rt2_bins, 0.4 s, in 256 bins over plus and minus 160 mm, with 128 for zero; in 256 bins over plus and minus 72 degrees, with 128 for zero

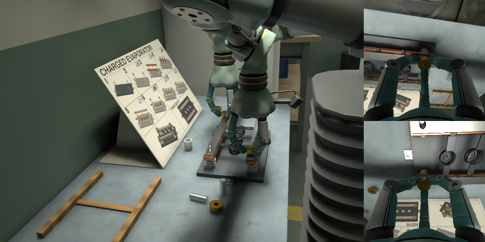R 442 -145 925, 0 -1 -100, 52 85 0, 23, tips 0 -19 146, 16 9 145, -17 10 146. L 342 65 925, 0 0 -100, -60 80 0, 22, tips 0 19 146, 16 -10 145, -17 -10 145. Base. Camera 272 738 1289, 31 -87 -39, -95 -30 -8

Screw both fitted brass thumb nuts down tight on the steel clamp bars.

0 127 128 128 129 128 171 206 128 114 134 144 136 136 113 138 137 128 129 129 128 128 170 206 128 143 134 144 117 137 111 118 137 128 128 128
